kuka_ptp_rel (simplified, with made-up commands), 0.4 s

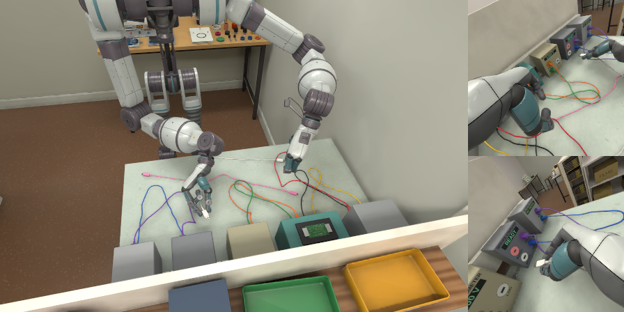R joints 26 -1 -42 97 -49 -83 149, 684 57 62, 86 22 -47, 14 -97 -20, 2, tips 21 42 153, 24 73 155, 9 56 78. L joints 26 62 -14 109 72 -62 -1, 609 386 156, -7 -13 -99, -90 43 1, 12, tips 24 -35 134, 26 -81 135, 9 -54 92. Torso joints 536. Base. Camera 1180 28 943, -63 17 -76, 21 98 4

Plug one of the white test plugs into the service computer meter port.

R: PTP_REL {A1 11.19, A2 -1.58, A3 -4.62, A4 -14.19, A5 3.78, A6 -11.90, A7 13.91}
R: GRIP(0.0)
L: PTP_REL {A1 -0.10, A2 0.11, A3 0.13, A4 -0.09, A5 0.19, A6 0.07, A7 -0.18}
L: GRIP(12.3)
